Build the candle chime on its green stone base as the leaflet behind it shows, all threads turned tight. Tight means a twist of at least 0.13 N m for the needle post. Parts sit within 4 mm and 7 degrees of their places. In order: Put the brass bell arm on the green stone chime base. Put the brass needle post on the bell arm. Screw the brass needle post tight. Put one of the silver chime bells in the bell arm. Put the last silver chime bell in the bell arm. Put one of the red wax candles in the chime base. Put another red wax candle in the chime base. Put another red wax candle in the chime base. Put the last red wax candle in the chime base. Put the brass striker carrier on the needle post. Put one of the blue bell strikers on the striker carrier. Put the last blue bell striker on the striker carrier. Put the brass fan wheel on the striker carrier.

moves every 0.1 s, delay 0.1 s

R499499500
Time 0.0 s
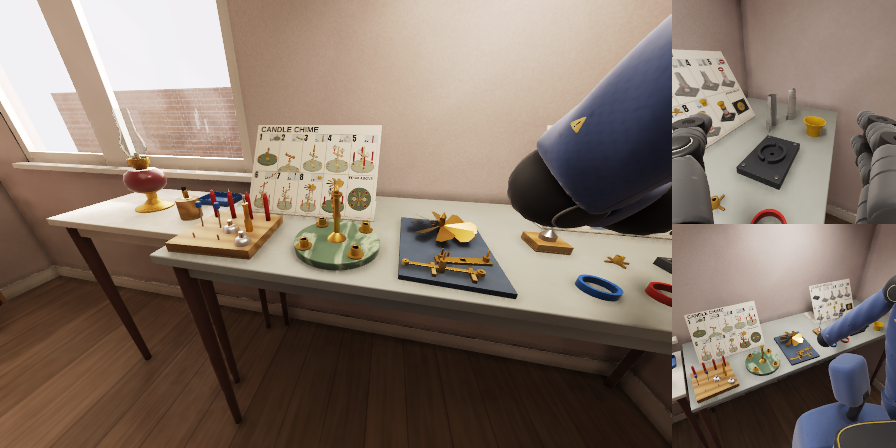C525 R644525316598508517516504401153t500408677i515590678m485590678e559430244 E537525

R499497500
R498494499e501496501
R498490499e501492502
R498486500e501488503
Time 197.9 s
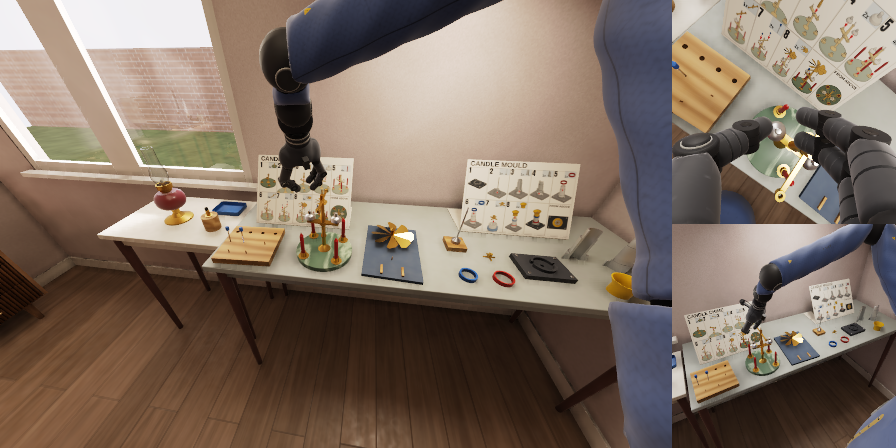C534 R472573411495588547592486536024t500476676i515522678m485523678e572461338 E493534

R477507501496532519500e490519518
R478507502496533519500
R478508502496533518500
R478508502495533518500
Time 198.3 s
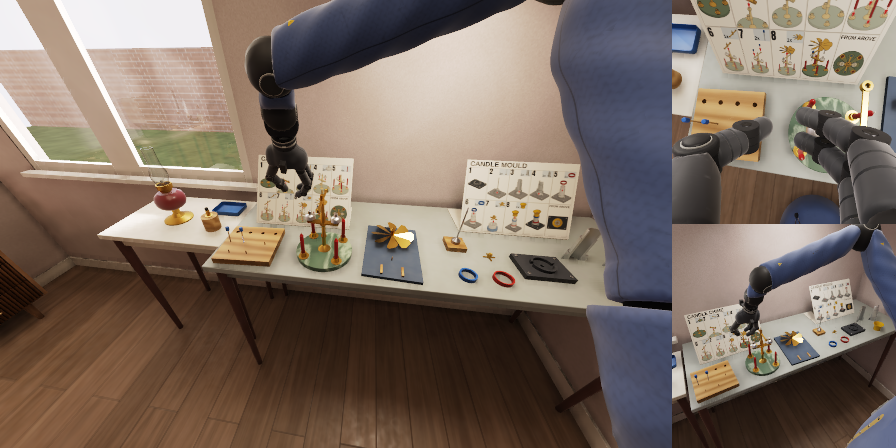C534 R462577412492589545598515487024t500476676i515522678m485523678e567468346 E493534

R479508501495533518500
R480508501495533517500e490520515
R480508502495533517500e489520514
R480509502495533517500e490521515
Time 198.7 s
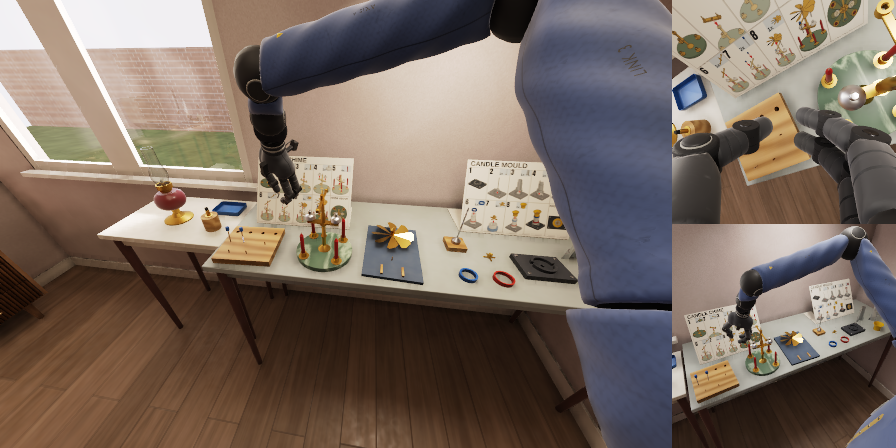C534 R453581413490590542572536441024t500476676i515522678m485523678e562477352 E493534

R480509501494533517500e490523515
R481509501493533516500e490524515
R481509501493533516500e490524514
R480510501494534516500
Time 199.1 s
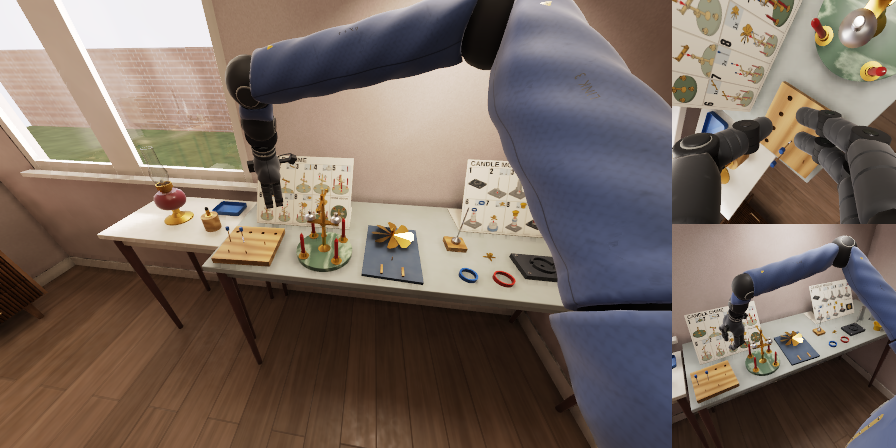C534 R445585415487591539524541412024t500476676i515522678m485523678e558485358 E493534

R480509501494534515500
R480510501493534515500
R480510502492534515500e488519509
R481511502492533515500e486507503
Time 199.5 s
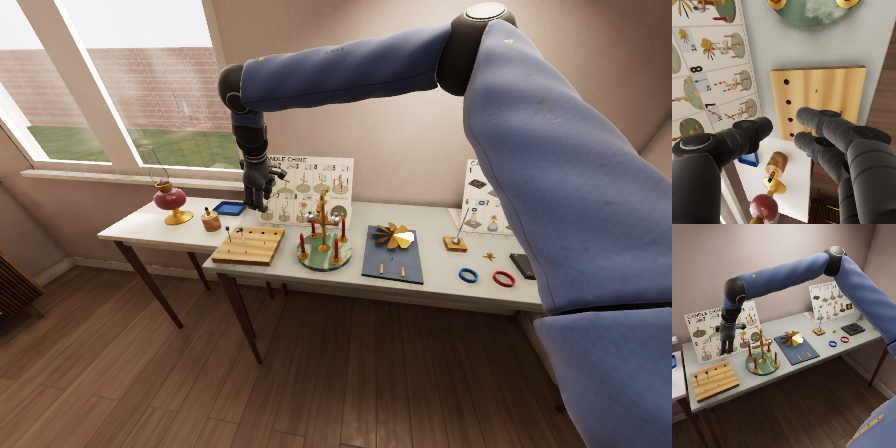C534 R436589416485592536467530410024t500476676i515522678m485523678e553495364 E493534

R480510501493534515500e486510504
R480510501492534514500e487521509
R480512502491534514500
R479513502491534514500
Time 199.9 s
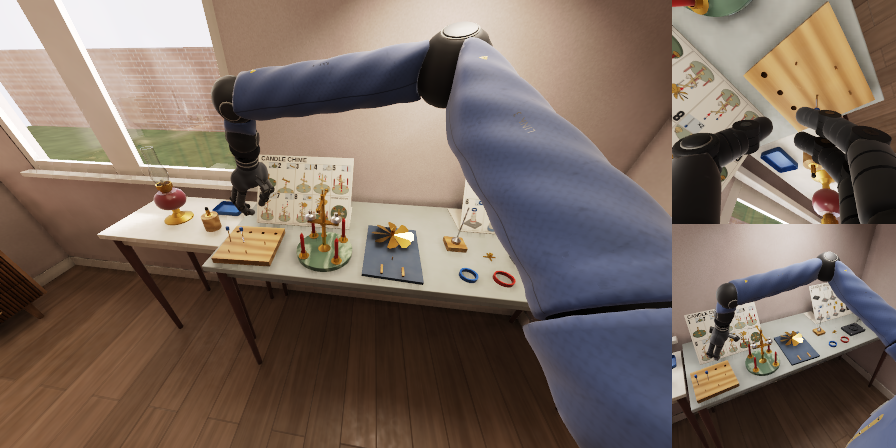C534 R428595417482593533422507438024t500476676i515522678m485523678e546500366 E493534

R478514501492534513500e485525508
R479513502492533512500e482513503
R479512501492530511500e483511502
R482511501493525510500e487516504
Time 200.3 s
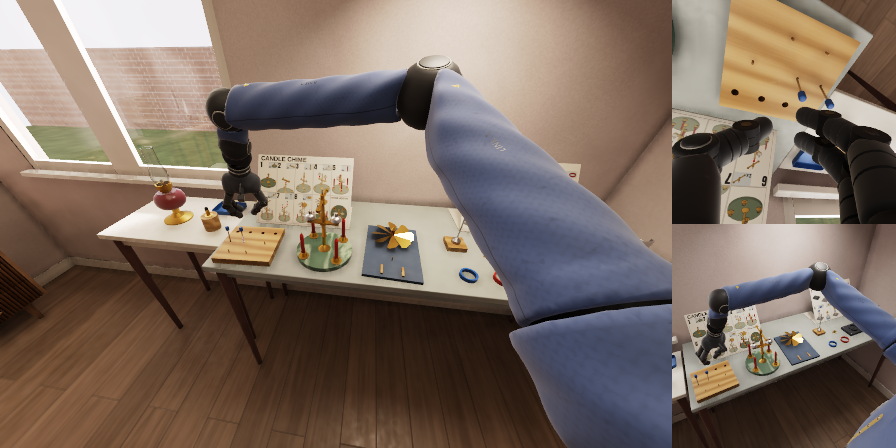C535 R418601418480593530403484485024t500476676i515522678m485523678e539509369 E493534

R485512501495519507500
R488511500498510504500
R491506500500504502500
R496502499
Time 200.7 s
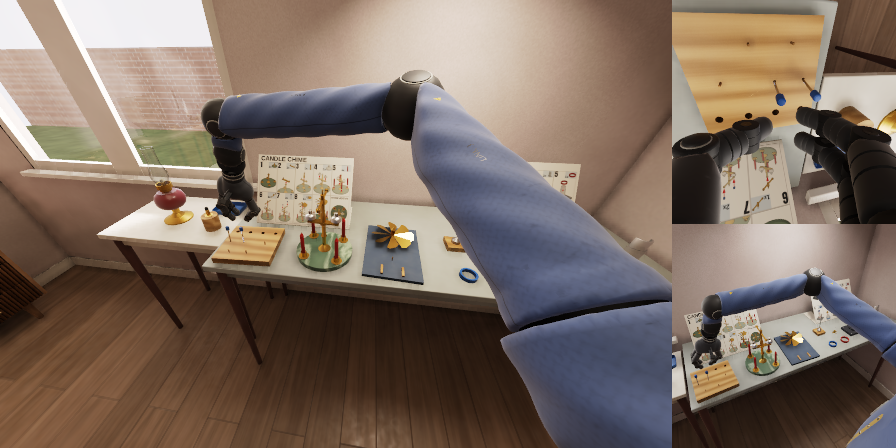C535 R412606420478593529405473515024t500476676i515522678m485523678e534515370 E493534

hold
hold
hold
R498506499
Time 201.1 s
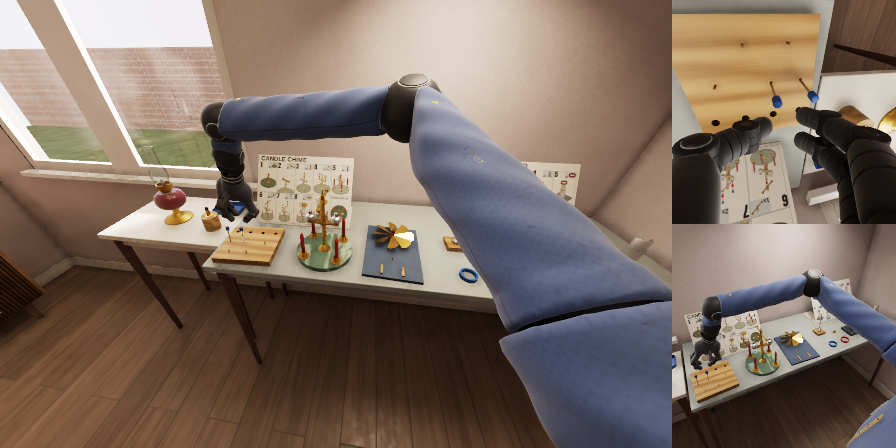C535 R411607420478593529405472516024t500476676i515522678m485523678e534516370 E493534

R498513498
R498516498
R499515499
R499514498
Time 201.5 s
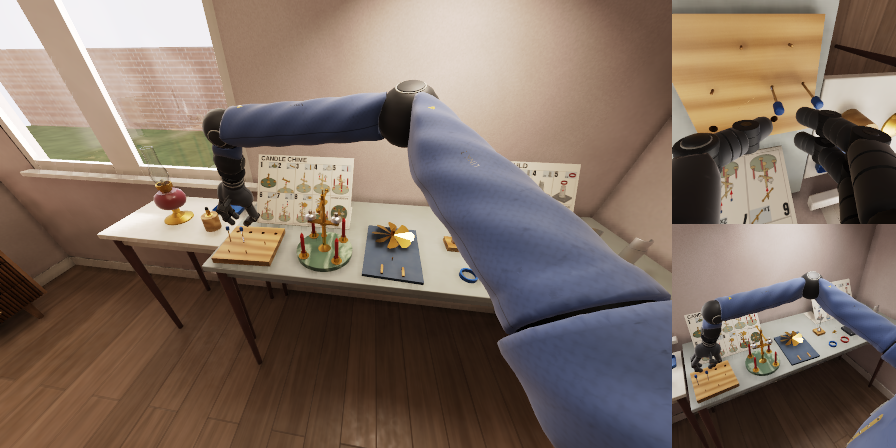C535 R411612420478593529405472516024t500476676i515522678m485523678e533519371 E493534

R499512498
R499506499500500500500
hold
hold
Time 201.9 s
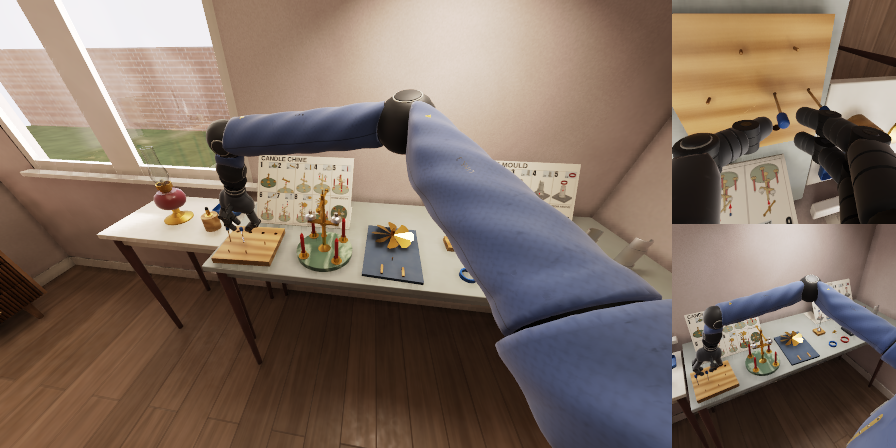C535 R411617420478593529405472516024t500476676i515522678m485523678e533522372 E493534

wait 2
R500499499t500504500i500496500m500495500
hold
R500499498i500496500m500495500
Rt500504500i500496500m500495500
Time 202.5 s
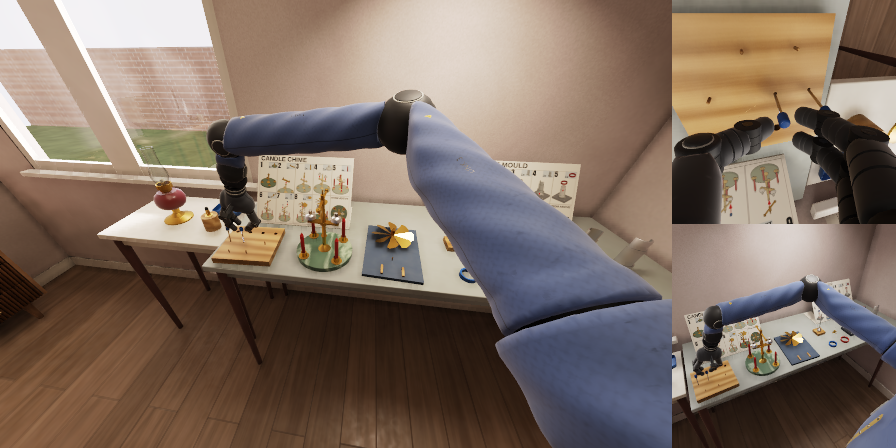C535 R411617420478593529405472516019t500479676i515520678m485520678e533522372 E493534

Ri500496500m500495500
Rt500504500i500496500m500495500
Rt500504501i500496500m500495500
Ri500496500m500495500
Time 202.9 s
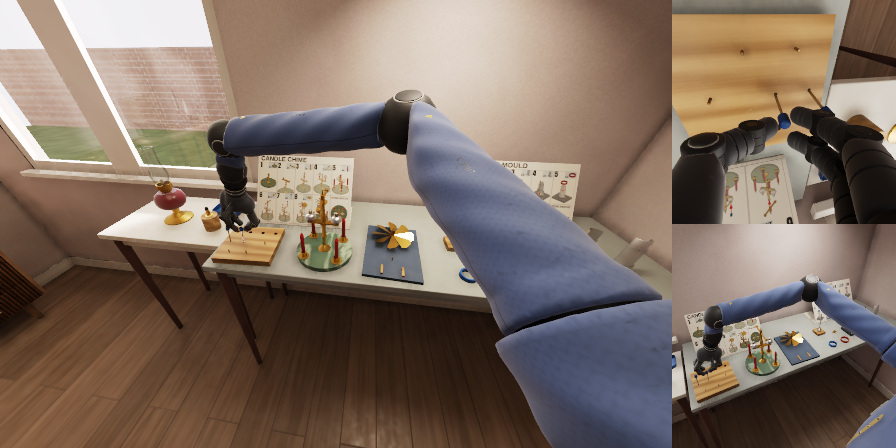C535 R411617419478593529405472516010t500483676i515515678m485514678e534522372 E493534

Rt500504500i500496500m500495500
Rt500501500i500499500m500499500
Rt500505498i500497499m500498499
Rt500508496i500494497m500496497
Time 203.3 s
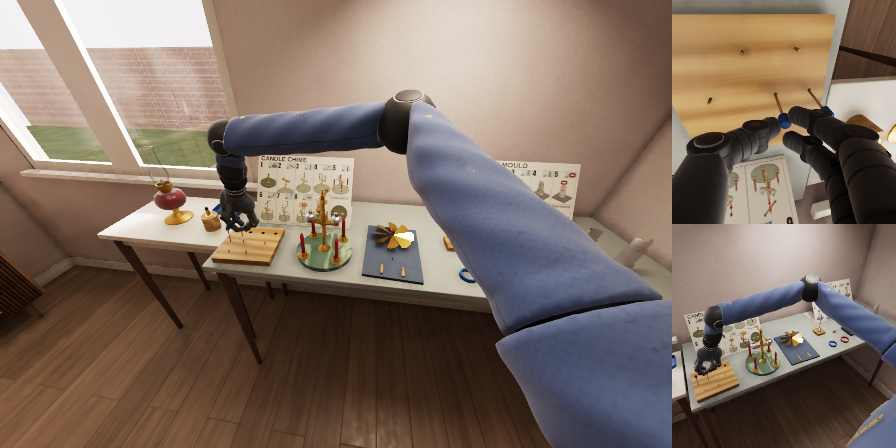C535 R411617419478593529405472516004t500485677i515514679m485509678e534522372 E493534

Rt500510495i500492496m500494497
Ri500491496
Ri500490497m500496499
Rt500508497
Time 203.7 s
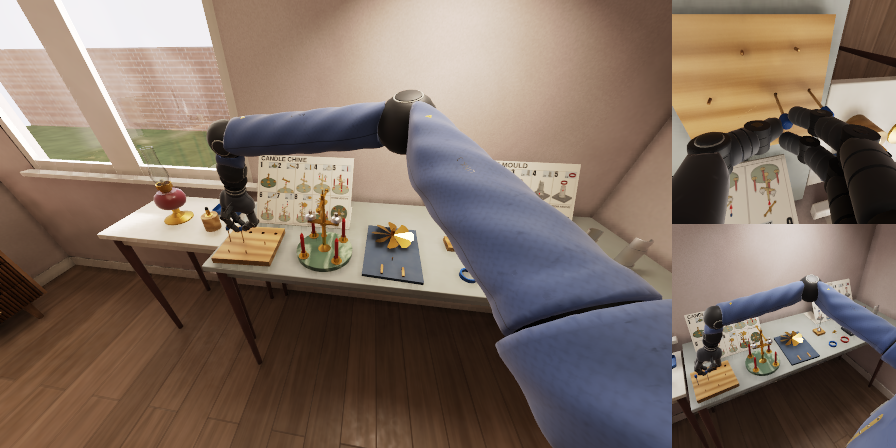C535 R411617419478593529405472516000t500488675i515514678m485505675e534522372 E493534

hold
Ri500490496
hold
hold
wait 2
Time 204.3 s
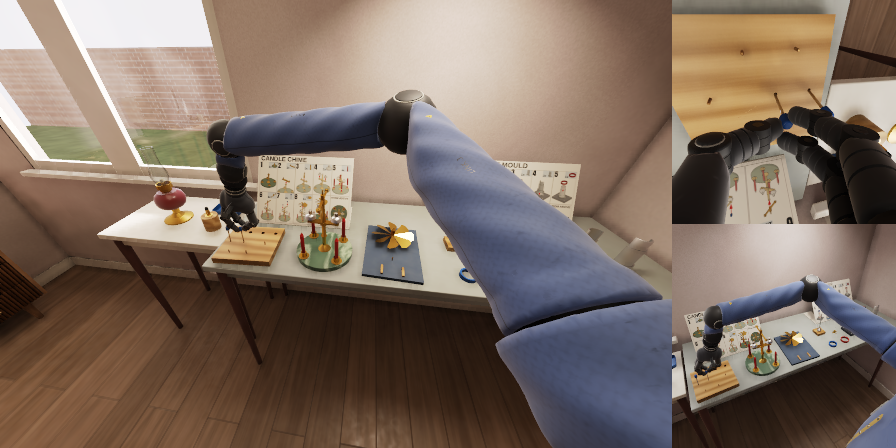C535 R411617419477593529405472516000t500488676i515513678m485503675e534522372 E493534

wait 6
R498495498
R497491498i500489495
R498488498
R499486499e498493498
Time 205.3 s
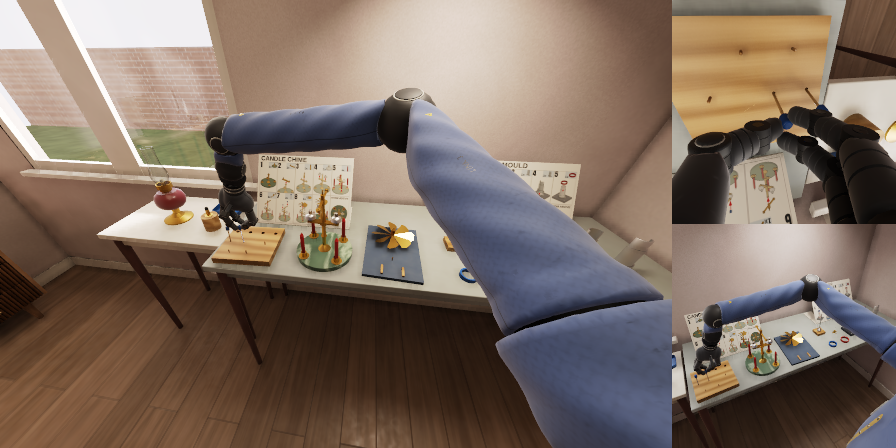C535 R410615419478593529405472516000t500488676i515513678m485503675e533521372 E493534

R501482499e500489497
R504478499
R513474500499502500500
R522470502499504499500e516484497
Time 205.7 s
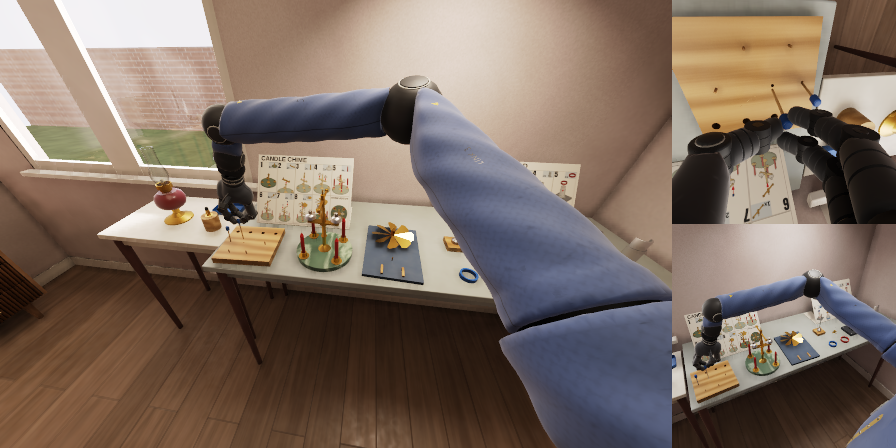C535 R412607419478593529405472516000t500488676i515513678m485503675e534517371 E493534

R531468503500506499500e521468491
R535468502500507499500e524466490
R538467503499508500500e526467489
R539469503499508500500e526467487
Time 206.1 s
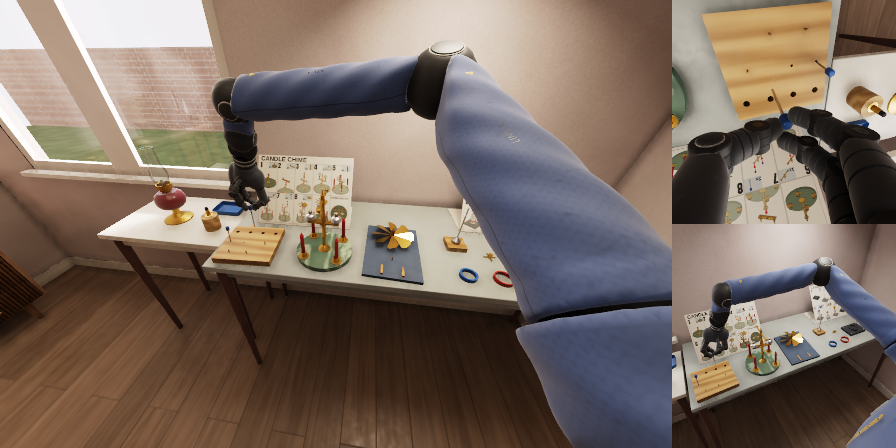C534 R426594420481593530407473525000t500488676i515513678m485503675e544504367 E493534

R540470503499508499500e526474488
R540469504499509499500e524473486
R541471504500510499500e523470483
R541470503500510499500e525476485
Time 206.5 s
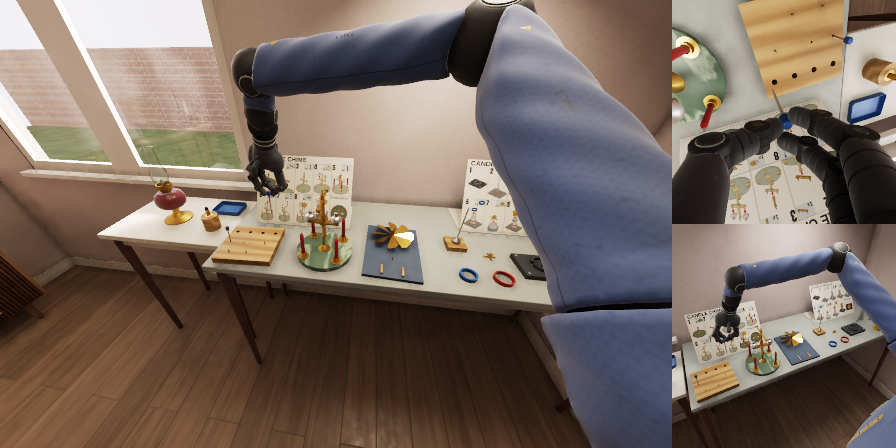C535 R444581422485593532411473537000t500488676i515513678m485503675e557490361 E493534

R542472503500509499500e526482488
R542473503500509499500e524475482
R542474503500509499500e523476481
R542473503500509500500e526484485
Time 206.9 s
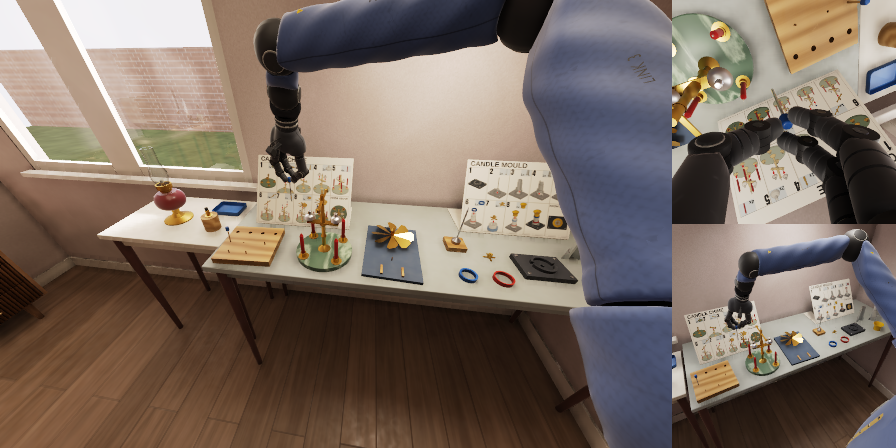C535 R463570424490593534417473549000t500488676i515513678m485503675e569479353 E493534

R542476503500508500500e526488486
R541479504500507499500e521481480
R536483503500506499500e518483482
R529487501500505499500e517492489
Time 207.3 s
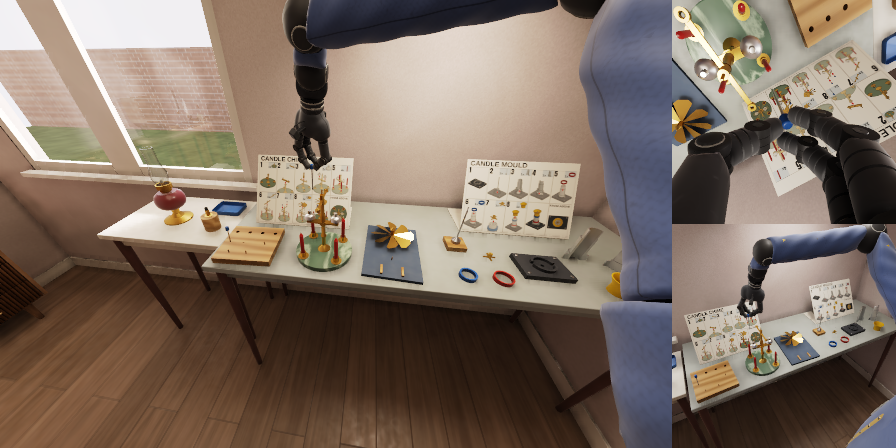C535 R482560426493593536424472558000t500488676i515513678m485503675e580470345 E493534

R523494501e516500495
R516498501e513502498
R508498500
Rt500507498i500488496
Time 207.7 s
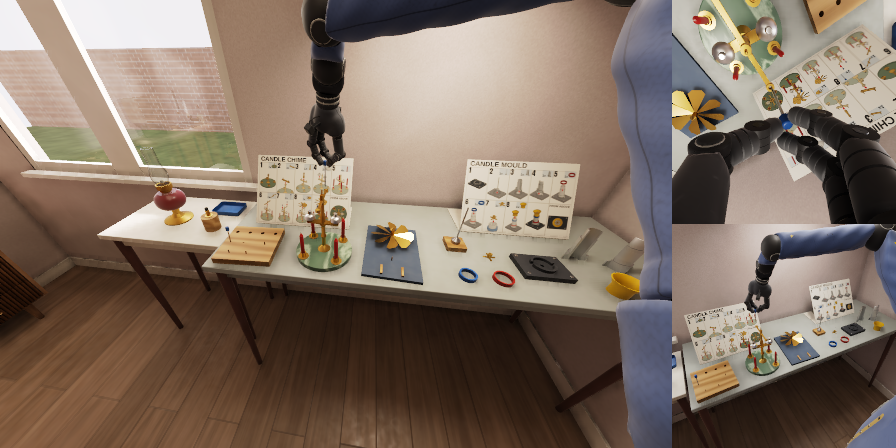C534 R491558426495593536425473561000t500488676i515513678m485503675e587468341 E493534

hold
hold
R498501499502500499500
R498503499504500499500
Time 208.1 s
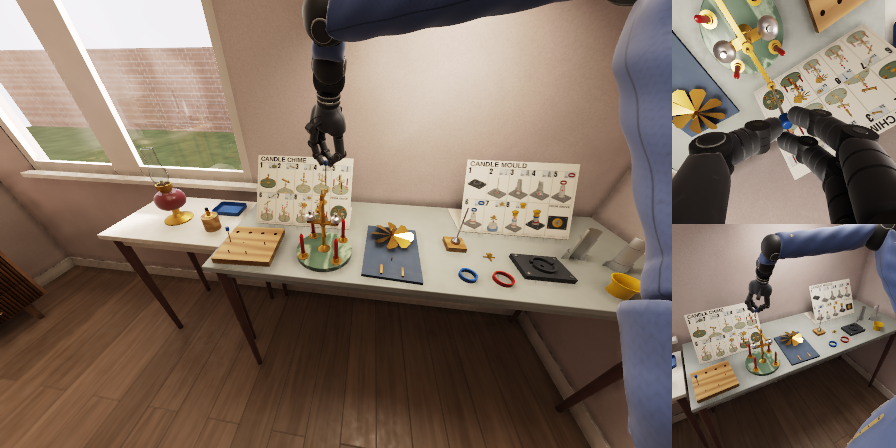C534 R491558426495593536425473561000t500488676i515513678m485503675e587468341 E493534

R498504498504500499500
R498503497503500498500
hold
R498499499
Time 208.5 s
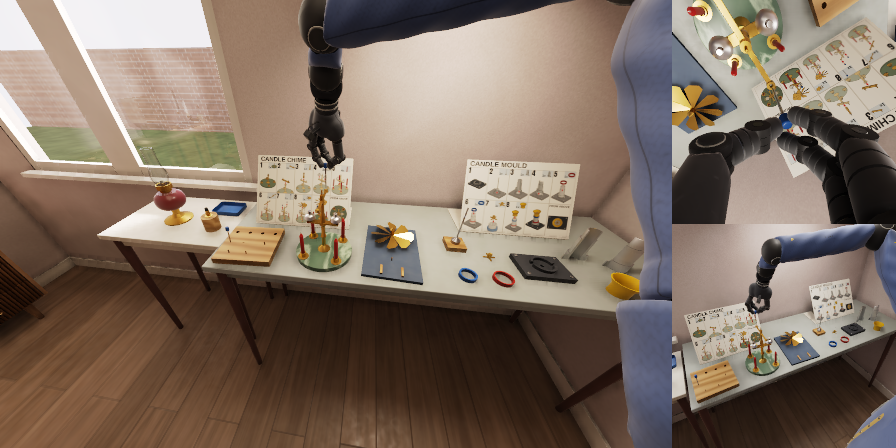C534 R491560426497591540425472559000t500488676i515513678m485503675e587468341 E493534

hold
hold
hold
R499501498
R499503498
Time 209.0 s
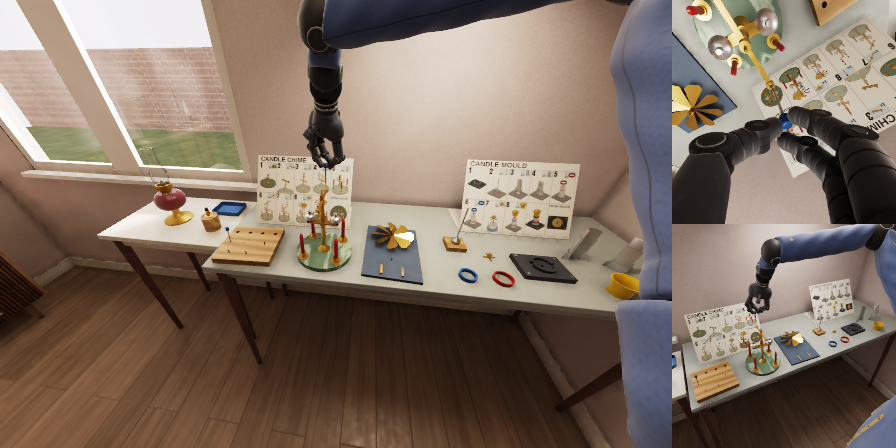C534 R491560426497591540425472559000t500488676i515513678m485503675e586468341 E493534

R499504498
R499505498
R499505498
R499504499
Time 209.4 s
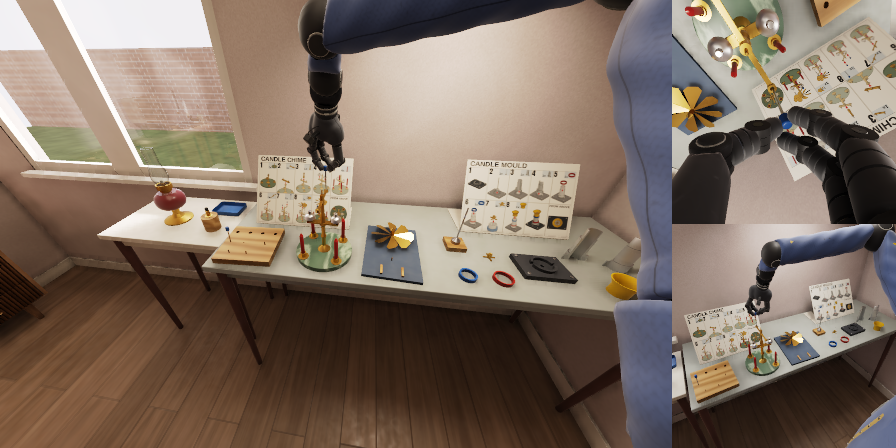C534 R491563426497591540425472559000t500488676i515513678m485503675e587469342 E493534

R500504499
R500504499
R499504499
R499503498
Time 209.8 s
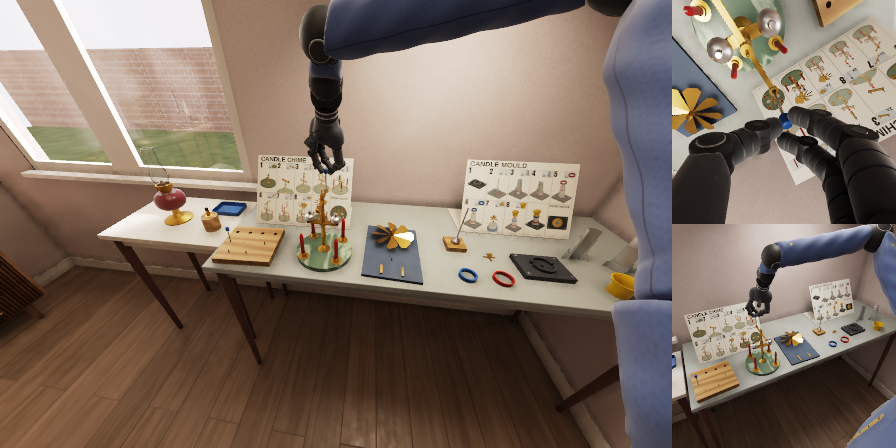C534 R491565426497591540425472559000t500488676i515513678m485503675e587470343 E493534

R499504498
R499504499i500487495
R499504499e498502502
R499504499
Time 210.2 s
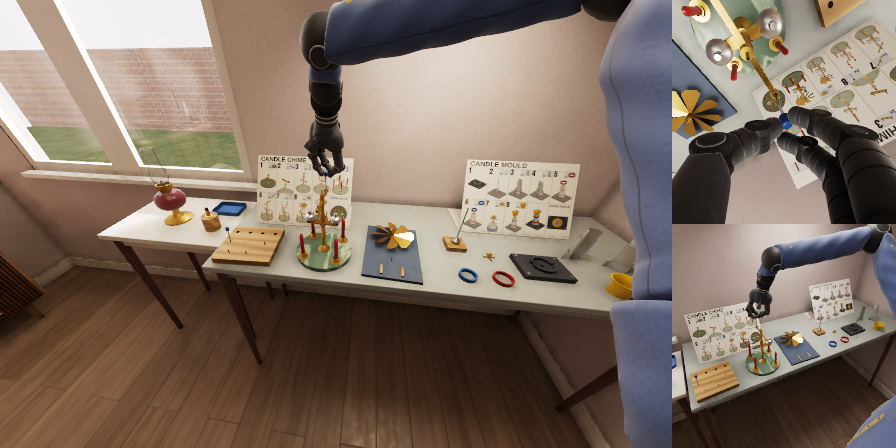C534 R491568426497591540425472559000t500488676i515513678m485503675e587471343 E493534

R499504498
R500504498
R500504499
R499504499
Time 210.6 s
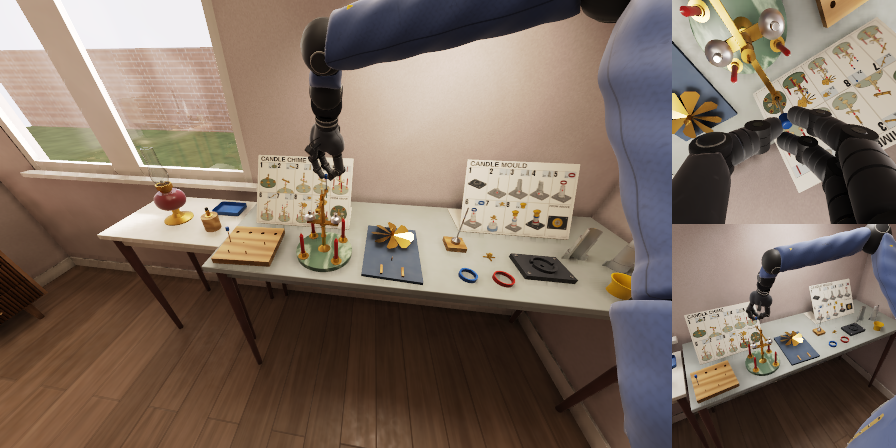C534 R491570426497591540425472559000t500488676i515513678m485503675e587471344 E493534

R499504498
R499504498
R500504499
R500504499
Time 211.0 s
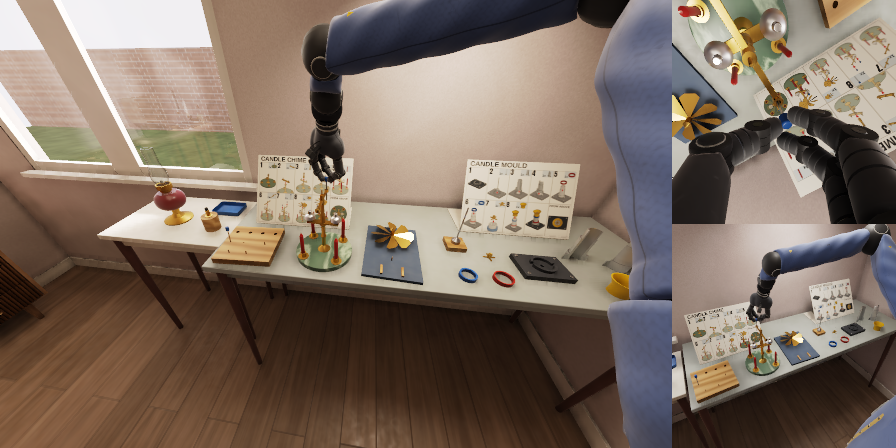C534 R491572426497591540425472559000t500488676i515513678m485503675e587473345 E493534

R500504499
R499504498
R499504498
R499503499
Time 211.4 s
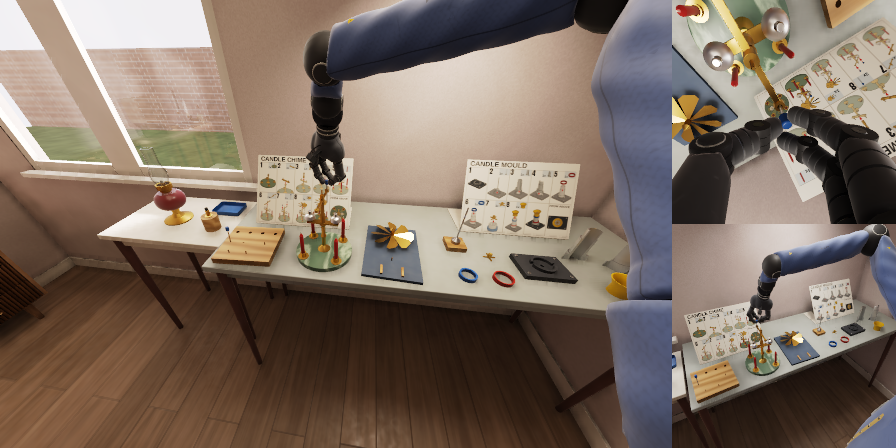C534 R491575426497591540425472559000t500488676i515513678m485503675e588474345 E493534

R500504499
R500504499
R500504499
R499504498
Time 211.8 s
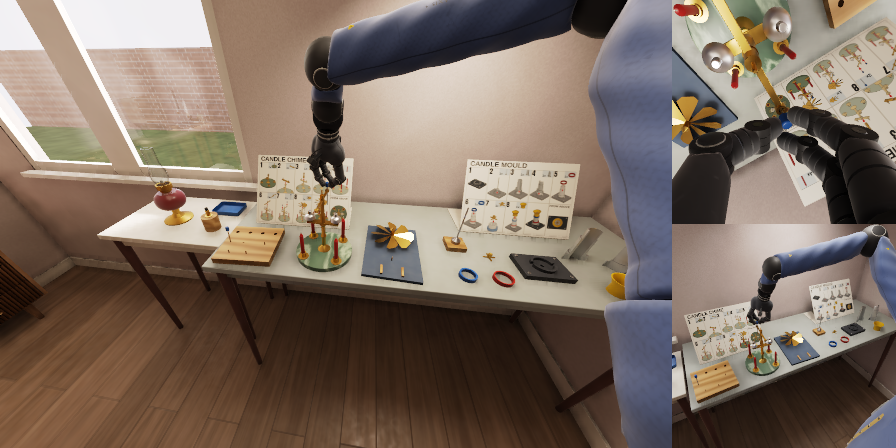C534 R492577426497591540425472559000t500488676i515513678m485503675e588475346 E493534

R499504498
R499504499e498502502
R499504499
hold
